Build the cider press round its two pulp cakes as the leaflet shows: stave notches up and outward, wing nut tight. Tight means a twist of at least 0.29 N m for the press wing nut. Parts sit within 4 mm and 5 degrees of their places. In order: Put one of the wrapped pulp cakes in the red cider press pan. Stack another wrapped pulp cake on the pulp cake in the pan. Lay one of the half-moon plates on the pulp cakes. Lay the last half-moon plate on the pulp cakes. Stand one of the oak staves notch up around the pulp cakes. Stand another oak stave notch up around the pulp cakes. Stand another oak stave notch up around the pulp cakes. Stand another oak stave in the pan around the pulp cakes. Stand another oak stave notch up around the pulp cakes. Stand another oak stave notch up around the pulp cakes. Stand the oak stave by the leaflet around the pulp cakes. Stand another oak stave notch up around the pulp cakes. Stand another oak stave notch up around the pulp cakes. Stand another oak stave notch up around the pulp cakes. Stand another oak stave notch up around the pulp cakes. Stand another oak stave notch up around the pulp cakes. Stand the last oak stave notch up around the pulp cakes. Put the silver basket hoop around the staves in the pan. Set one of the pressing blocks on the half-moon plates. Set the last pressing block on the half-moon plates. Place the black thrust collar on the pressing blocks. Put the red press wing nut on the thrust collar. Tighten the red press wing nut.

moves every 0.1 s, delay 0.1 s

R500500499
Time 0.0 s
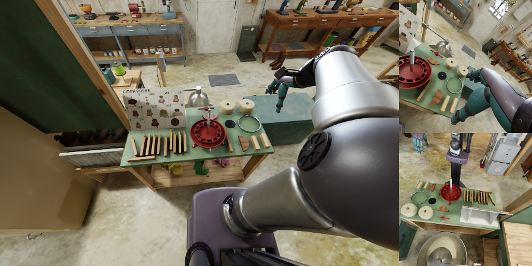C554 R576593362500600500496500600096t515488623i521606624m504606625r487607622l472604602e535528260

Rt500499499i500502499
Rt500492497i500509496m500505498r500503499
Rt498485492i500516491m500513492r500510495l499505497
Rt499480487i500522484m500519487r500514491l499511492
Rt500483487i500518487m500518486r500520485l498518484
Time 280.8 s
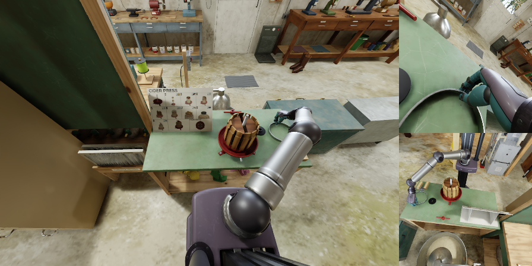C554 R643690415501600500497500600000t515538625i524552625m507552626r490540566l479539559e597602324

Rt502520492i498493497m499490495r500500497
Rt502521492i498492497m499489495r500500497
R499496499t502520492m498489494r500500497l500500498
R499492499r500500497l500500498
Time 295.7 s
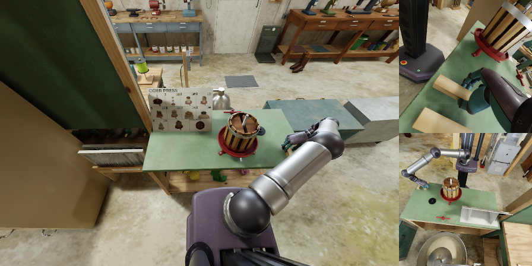C554 R640687355500599490400500499026t515526624i524566625m506566625r490540565l479539559e607601311

Ri498486496m500487495r500500497
Rm499487495r500500497l501501497
hold
R499496499r500500497l500500498
R499492499l500500498
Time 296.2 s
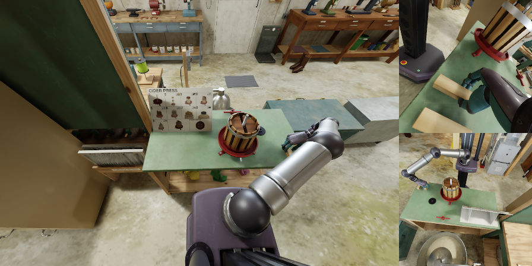C554 R640687355500599490400500499024t515526624i523566625m506566625r490540561l479540555e607601311

R499484499r500501497l500500498
R498476499500501500500
R496466499500505500500r500501498l500501498
R493457499500512500500
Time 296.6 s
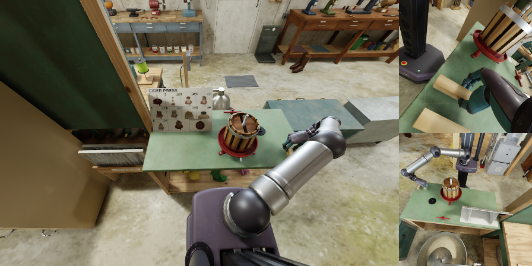C554 R640682355500599490400500500024t515526624i523566625m506566625r490541558l479540553e607596310

R488448499500518500500e490449485
R481440499500524500500r500501499l500501499
R475434500500527500500
R469429500500530500500
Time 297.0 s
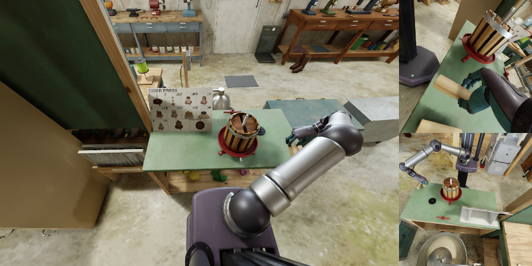C554 R637668355499599490401500515024t515526624i523566625m506566625r490541557l478541551e604584306

R467428499500531500500r499501499
R465427499500532500500
R463428500500532500500
R462428500500532501500
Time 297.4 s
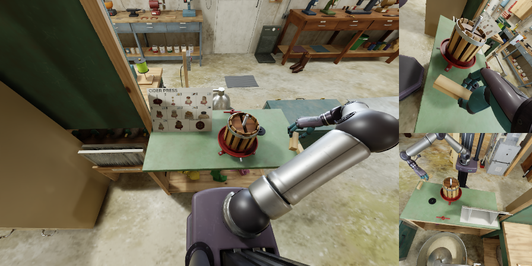C554 R628646355496600491412501547024t515526624i523566625m506566625r490542556l478542551e595561297

R456433499500531501500
R448441499500531501500
R438455500500531500500
R429472501500532500500
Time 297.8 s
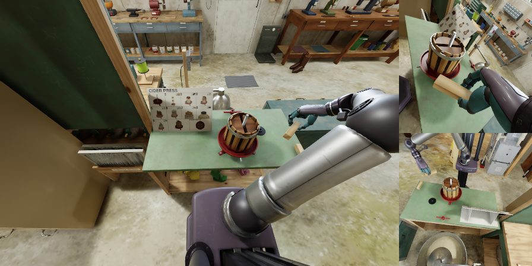C554 R615625356493599493433500574024t515526624i523566625m506566625r490542555l478542551e578543287

R423486501500532500500
R421495500500532500500
R422499500500531500500
R425501500501529500500
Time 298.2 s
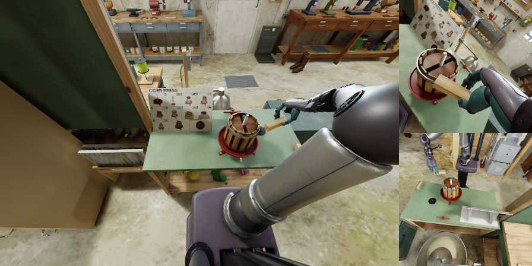C554 R589618357491599496467501594024t515526624i523566625m506566625r490542555l478542551e549530273

R434505502501525500500
R447510505501519500500
R463515508500512500500
R479517509
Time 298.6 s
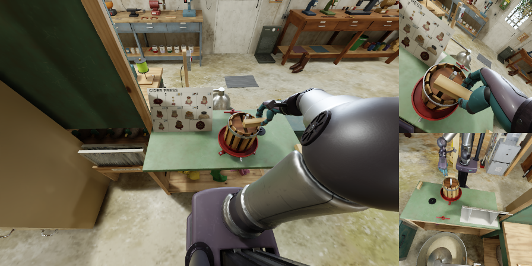C554 R570619358490600499491500600024t515526624i523566625m506566625r490542555l478542551e538528265

R491514508t502527491r500501500
R498509504
R499504502
hold
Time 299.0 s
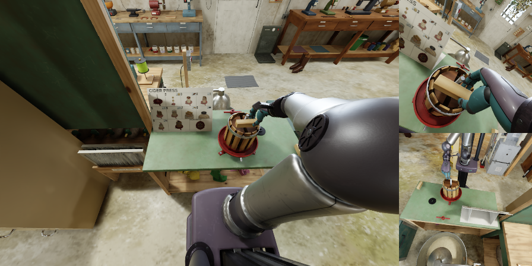C554 R565624360490600499497500600024t515526624i523565625m506566625r490543556l478542551e538528266

R499500500500500500500
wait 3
R500503504500500501500
R502507507500500502500
R502511508
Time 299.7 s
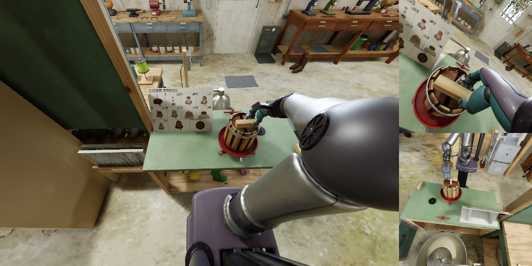C554 R565624360490600500497500600024t514526624i523565625m506566625r490543556l478542551e539528266

R502512505
R501512501
R501512498
R501512497
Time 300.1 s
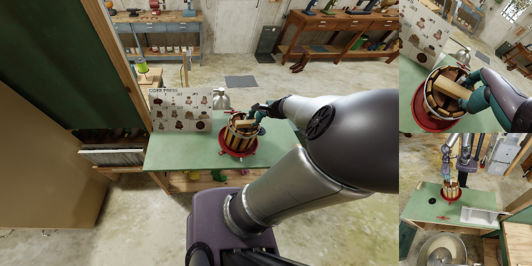C554 R565628362488599499497500600024t514526624i523565625m506566625r490543556l478542551e542529269

R501512497
hold
hold
R500501499
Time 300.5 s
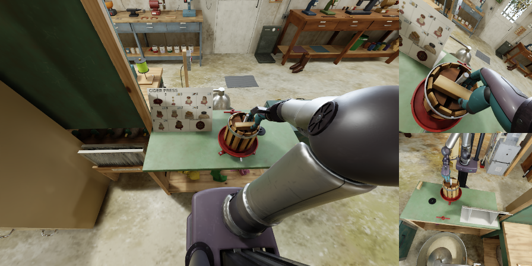C554 R565632362488599499497500600024t514526624i523565625m506566625r490543556l478542551e544529271

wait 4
R501501498500501500500
R502501498t502521494i499490497m500491497
Rt501507498i500497499m500497499
Rt500499500i500501500m500501500
R501501498t500497500i500503500m500503500
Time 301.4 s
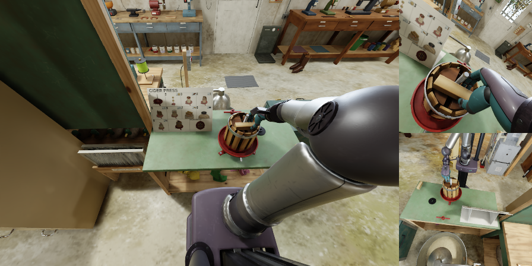C554 R565632362488599500498500600025t515526624i524566625m506566625r490543556l478542551e544529271

Rt500497500
Ri500502500m500502500
hold
Rr500498502l500499502
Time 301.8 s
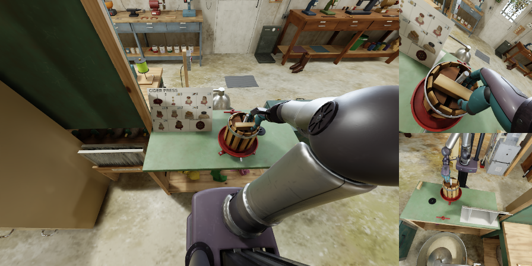C554 R566632361488599500498500600031t514523624i524569625m506569625r490543556l478542551e544529271

Ri500501500r500499504l500499503
Rr500498507l501498506
Rl500499504
Rt500501500r500500504
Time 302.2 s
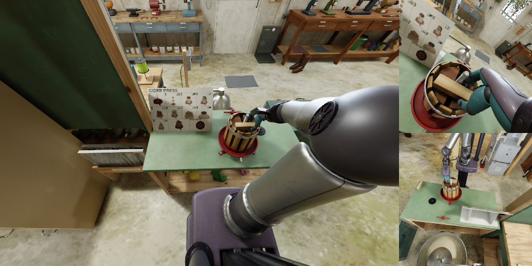C554 R566632361488599500498500600032t514523624i524570625m506570625r490541562l478540556e544529271

Rr500500502l500500502
Rr500500502
Rr500500502
R501500499r500500502l501500501
Rr500499501l501500501
Rr500499501
R501500500l500499501
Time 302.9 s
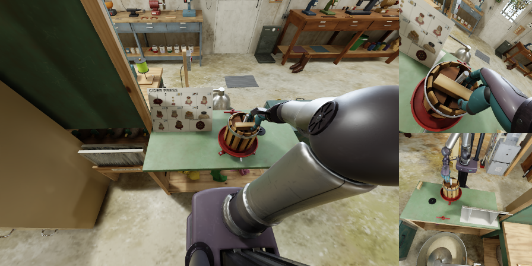C554 R566632361488599500498500600031t515524624i524570625m506570625r490540566l479539559e544529271

hold
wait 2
R500492499
R500484499500501500500
R500470499500505500500
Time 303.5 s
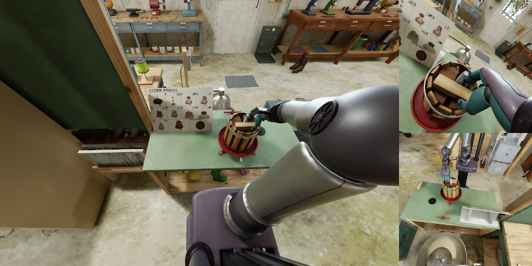C554 R566631361488599500498500600031t515524624i524570625m506570625r490540566l478539559e543529270

R502462498500510500500
R514469496500519500500
R528485494500528500500t500495500i500505500m500505500
R540504493500534500500
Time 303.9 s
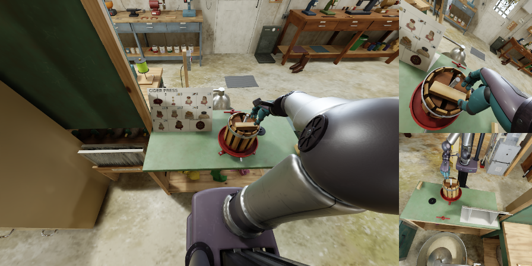C554 R569621361489599501515500599033t515523624i524571625m506571625r490540566l478539559e537528264

R546517492500537499500
R548525491500537499500i500501500
R547528491500537499500
R546528492500537499500
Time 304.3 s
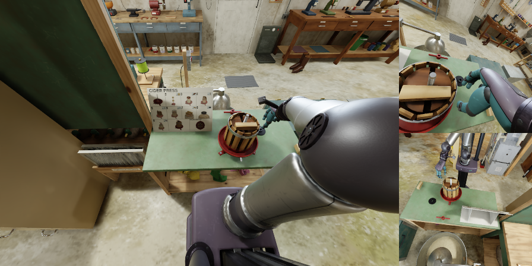C554 R584628359490599505553501585041t515519624i524575625m506575625r490540566l478539559e539528267

R545528493500536499500
R545528493500536499500
R546529492500537499500
R547529492500537499500
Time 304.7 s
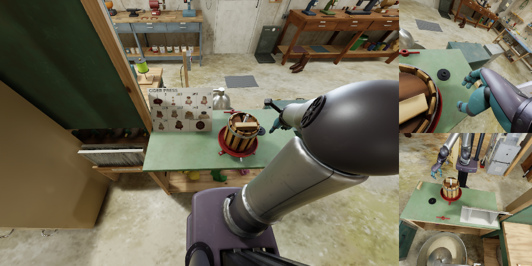C554 R596635357492599508578501562041t515519624i524575625m506575625r490540566l478539559e543529273

R548528492500538498500
R548528492500538498500
R548528491499537498500
R552531490499531499500
